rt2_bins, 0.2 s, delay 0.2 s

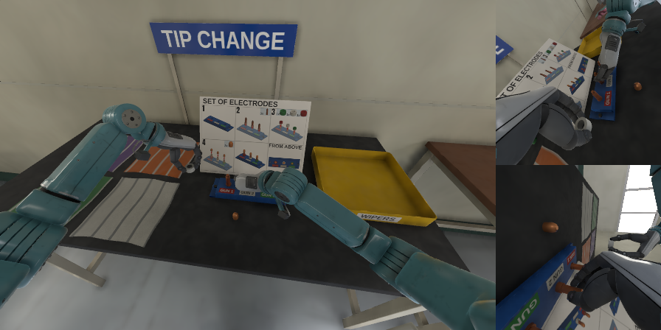R 565 -103 69, 72 -19 -67, 27 96 1, 8, tips 15 35 123, 21 57 125, 4 59 125. L 602 84 142, 0 0 -100, -43 91 0, 22, tips 15 -28 124, 21 -65 125, 4 -64 125. Base. Head -12 43. Camera 154 -17 537, 72 -15 -68, -20 -98 0

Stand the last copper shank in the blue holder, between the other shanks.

0 128 128 126 128 128 128 255 127 127 128 128 128 128 128 128 128 128 128 128 128 128 128 239 128 128 128 128 128 128 128 128 128 128 128 128 128 128
